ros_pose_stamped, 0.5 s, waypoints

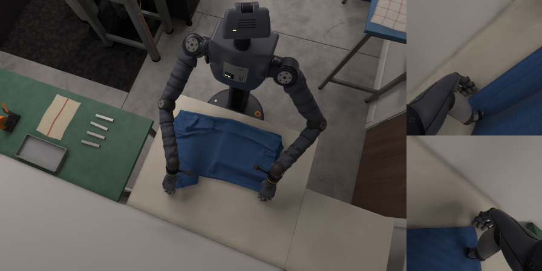R 726 -145 815, -1 0 -100, 100 1 -1, 56, tips 14 10 124, 21 81 125, 4 81 125, -13 82 122, -28 83 109. L 578 337 815, 0 0 -100, -100 -1 0, 45, tips 15 -16 124, 21 -76 125, 4 -76 125, -13 -77 121, -28 -78 109. Base. Camera 700 133 2196, -22 -16 -96, -35 93 -8
right_pose: {position: {x: 0.7257, y: -0.1449, z: 0.8151}, orientation: {x: -0.704, y: -0.710, z: 0.001, w: 0.003}}
right_gripper: {position: 0.0556}
right_thumb: {thumb_x: 0.0140, thumb_y: 0.0105, thumb_z: 0.1245}
right_index: {index_x: 0.0209, index_y: 0.0808, index_z: 0.1251}
right_middle: {middle_x: 0.0040, middle_y: 0.0812, middle_z: 0.1255}
right_ring: {ring_x: -0.0126, ring_y: 0.0817, ring_z: 0.1218}
right_little: {little_x: -0.0276, little_y: 0.0832, little_z: 0.1094}
left_pose: {position: {x: 0.5780, y: 0.3370, z: 0.8152}, orientation: {x: -0.711, y: 0.703, z: -0.003, w: 0.000}}
left_gripper: {position: 0.0449}
left_thumb: {thumb_x: 0.0145, thumb_y: -0.0164, thumb_z: 0.1239}
left_index: {index_x: 0.0211, index_y: -0.0763, index_z: 0.1251}
left_middle: {middle_x: 0.0038, middle_y: -0.0763, middle_z: 0.1250}
left_ring: {ring_x: -0.0126, ring_y: -0.0768, ring_z: 0.1214}
left_little: {little_x: -0.0277, little_y: -0.0783, little_z: 0.1093}
base: {forward: 0.0000, left: 0.0000, turn_left: 0.000}

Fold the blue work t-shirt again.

right_pose: {position: {x: 0.7185, y: -0.1460, z: 0.8089}, orientation: {x: -0.705, y: -0.709, z: 0.001, w: 0.001}}
right_gripper: {position: 0.0391}
right_thumb: {thumb_x: 0.0152, thumb_y: 0.0182, thumb_z: 0.1243}
right_index: {index_x: 0.0209, index_y: 0.0714, index_z: 0.1251}
right_middle: {middle_x: 0.0040, middle_y: 0.0714, middle_z: 0.1255}
right_ring: {ring_x: -0.0126, ring_y: 0.0720, ring_z: 0.1218}
right_little: {little_x: -0.0275, little_y: 0.0755, little_z: 0.1094}
left_pose: {position: {x: 0.5732, y: 0.3377, z: 0.8099}, orientation: {x: -0.711, y: 0.703, z: -0.003, w: 0.001}}
left_gripper: {position: 0.0316}
left_thumb: {thumb_x: 0.0146, thumb_y: -0.0223, thumb_z: 0.1238}
left_index: {index_x: 0.0211, index_y: -0.0684, index_z: 0.1251}
left_middle: {middle_x: 0.0039, middle_y: -0.0679, middle_z: 0.1250}
left_ring: {ring_x: -0.0126, ring_y: -0.0671, ring_z: 0.1214}
left_little: {little_x: -0.0276, little_y: -0.0686, little_z: 0.1093}
base: {forward: 0.0001, left: 0.0000, turn_left: 0.000}
